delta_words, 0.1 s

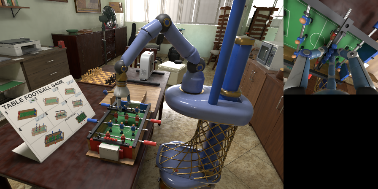R -104 508 805, -1 100 -5, 23 5 97, 8, tips 0 -17 146, 6 8 142, -6 8 142. Base. Camera 620, 1 45 89, 100 -3 0

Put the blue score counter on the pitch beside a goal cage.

R up 1 tipaway 0 close 8t500516492i489490492m511490492
